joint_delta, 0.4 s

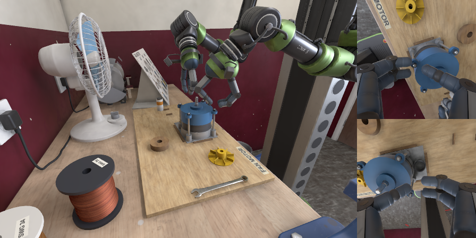R joints -21 11 103 37 -90 127, 502 16 137, 1 5 -100, -14 -99 -6, 16, tips 0 -17 129, 12 16 130, -12 16 130. L joints -8 -9 124 11 -70 165, 469 139 130, 10 -4 -99, 91 -40 11, 16, tips 0 17 129, 12 -16 130, -12 -16 131. Torso joints 749. Base. Camera 721 562 322, -27 -86 -44, -95 32 -3

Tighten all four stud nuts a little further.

R511574397564403342499t500500500i500500500m500500500 L495496498493507509501t500499500i500500500m500500500 B500500500
